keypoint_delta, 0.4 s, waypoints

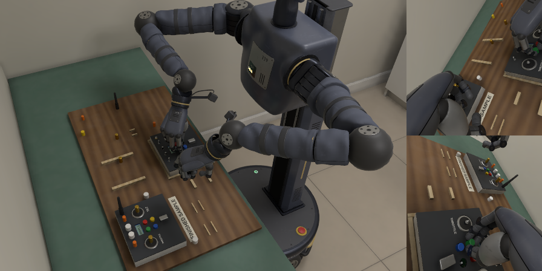R -74 963 946, -1 100 0, -33 -1 -95, 4, tips 14 37 124, 24 57 125, 6 56 126, -10 43 56, -22 42 51. L -20 881 747, 0 100 0, 98 0 -17, 15, tips 17 -25 106, 17 -68 108, 6 -44 74, -10 -40 66, -21 -39 60. Base. Camera 1018, 1 69 72, 100 -1 0

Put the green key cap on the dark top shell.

R500500500503501509497500491t500495500i499505500m500505500r500500500l500500500 L500500500495500500504500499t500500500i500501500m500500500r500500500l500500500
